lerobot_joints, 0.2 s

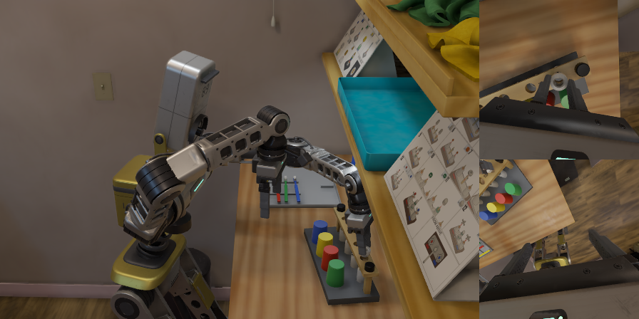R joints 152 33 -118 91 -41 102 -130, 368 -167 1230, 0 0 -100, 0 -100 0, 110. L joints 92 10 -84 57 -97 88 -146, 594 54 983, 18 -4 -98, -22 -98 0, 32. Torso joints 387. Base. Camera 633 -1291 1932, -26 85 -46, 96 29 -1
{"right_j1.pos": 152.5, "right_j2.pos": 33.4, "right_j3.pos": -117.8, "right_j4.pos": 91.1, "right_j5.pos": -40.6, "right_j6.pos": 101.7, "right_j7.pos": -130.2, "right_grip.pos": 100, "left_j1.pos": 92.4, "left_j2.pos": 10.4, "left_j3.pos": -84.0, "left_j4.pos": 56.9, "left_j5.pos": -97.4, "left_j6.pos": 88.0, "left_j7.pos": -146.5, "left_grip.pos": 29, "t1.pos": 387.4, "forward.pos": 0.0, "left.pos": 0.0, "turn_left.pos": 0.0}

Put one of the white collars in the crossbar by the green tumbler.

{"right_j1.pos": 152.5, "right_j2.pos": 33.4, "right_j3.pos": -117.8, "right_j4.pos": 91.0, "right_j5.pos": -40.6, "right_j6.pos": 101.7, "right_j7.pos": -130.2, "right_grip.pos": 100, "left_j1.pos": 91.6, "left_j2.pos": 10.5, "left_j3.pos": -84.3, "left_j4.pos": 57.2, "left_j5.pos": -97.7, "left_j6.pos": 87.3, "left_j7.pos": -146.3, "left_grip.pos": 24, "t1.pos": 387.4, "forward.pos": 0.0, "left.pos": 0.0, "turn_left.pos": 0.0}
